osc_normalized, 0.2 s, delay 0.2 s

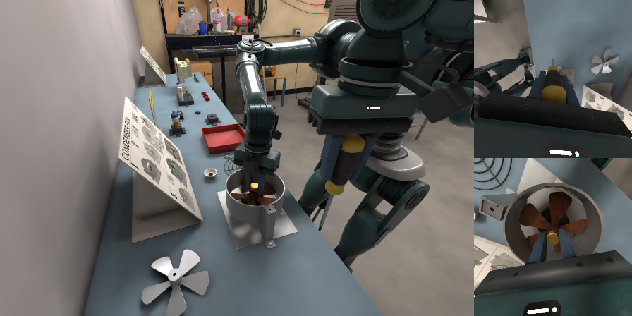R 443 43 99, 0 0 -100, -69 72 0, 24. L 411 270 312, 0 0 -100, 96 -28 0, 29. Base. Camera 637 464 508, -26 -79 -56, -95 32 0

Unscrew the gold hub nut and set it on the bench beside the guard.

[0.000, 0.000, 0.000, 0.004, 0.001, 0.005, 0.32, 0.000, 0.000, 0.000, 0.000, 0.000, 0.000, 1.00, 0.000, 0.000, 0.000]
